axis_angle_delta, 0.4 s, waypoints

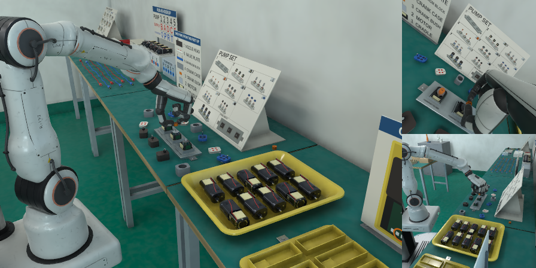R 563 132 66, 0 0 -100, 97 -25 0, 2, tips 24 50 154, 26 82 156, 9 64 89, -15 61 80, -31 59 73. Base. Camera -145 -846 585, 59 69 -42, 76 -65 -2

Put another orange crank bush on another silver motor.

position: 0.0 0.0 -0.7; rotation: 0.36 -0.39 0.85 0.2; gripper: 0.0; thumb: 0.0 0.3 0.0; index: 0.0 -0.3 0.0; middle: 0.0 -0.1 0.3; ring: 0.0 -0.1 0.2; little: 0.1 -0.1 0.2
base: 0.0 0.0 0.0
